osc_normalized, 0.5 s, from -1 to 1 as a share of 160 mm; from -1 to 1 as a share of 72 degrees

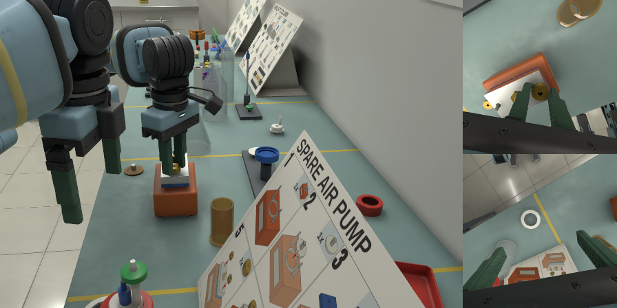R 456 63 208, 0 0 -100, 0 100 0, 110. L 485 319 108, 0 -1 -100, -39 -92 1, 28. Base. Camera 695 -375 494, -13 88 -45, 99 15 2

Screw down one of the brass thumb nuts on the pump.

[0.000, 0.000, 0.000, 0.000, 0.000, 0.000, -1.00, 0.001, 0.004, -0.002, -0.001, 0.000, 0.152, 0.44, 0.000, 0.000, 0.000]
